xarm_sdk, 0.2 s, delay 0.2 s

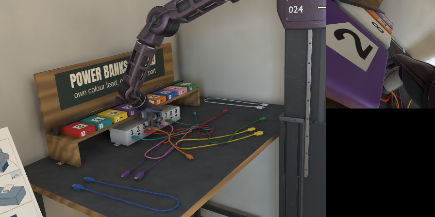R 77 -572 877, -8 0 -100, -99 12 8, 23, tips 13 21 105, 20 57 105, 6 56 105, -8 34 55, -18 32 49. Base. Camera 1058 238 1322, -76 -58 -29, -59 81 -9
arm.set_servo_cartesian([77.2, -571.7, 876.6, 175.2, -0.4, -97.0])
arm.set_gripper_position(240)
arm.move_thumb(12.6, 21.3, 104.6)
arm.move_index(20.4, 57.0, 104.9)
arm.move_middle(5.7, 56.5, 105.4)
arm.move_ring(-8.1, 33.9, 55.1)
arm.move_little(-17.8, 32.0, 48.8)
base.move(0.0, 0.0, 0.0)

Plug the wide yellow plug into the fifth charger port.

arm.set_servo_cartesian([77.8, -541.0, 898.5, 176.7, 0.0, -96.9])
arm.set_gripper_position(233)
arm.move_thumb(12.6, 22.0, 104.7)
arm.move_index(19.6, 57.4, 105.0)
arm.move_middle(5.2, 56.9, 105.0)
arm.move_ring(-8.1, 33.9, 55.2)
arm.move_little(-17.8, 33.0, 49.8)
